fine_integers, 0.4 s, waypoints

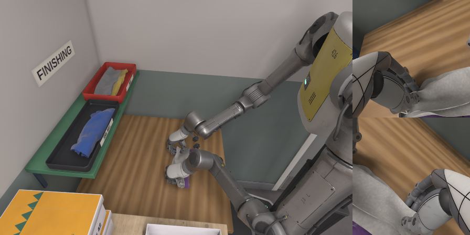R 551 -22 22, -17 -4 -99, 93 32 -17, 19, tips 16 33 134, 25 69 135, 7 68 135, -11 68 132. L 508 134 31, -3 -20 -98, -93 -35 11, 0, tips 18 -44 133, 24 -60 135, 6 -60 135, -11 -56 132. Base. Camera 363 647 885, 22 -71 -66, -94 -33 4
55110,-2218,2237,-17637,-24528,1925,1914,1574,3336,13394,2460,6910,13496,657,6831,13530,-1136,6846,13153,50785,13419,3116,24399,-16634,1260,0,1760,-4415,13292,2424,-5984,13486,619,-6019,13466,-1134,-5577,13163,0,0,0

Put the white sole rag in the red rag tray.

55132,-2240,2148,-17640,-24523,1919,984,1565,3628,13347,2459,6655,13458,659,6815,13530,-1138,6609,13151,50893,13454,3048,24396,-16628,1262,0,1858,-5709,12797,2376,-5205,13174,659,-5776,13341,-1135,-5564,13160,54,40,-6
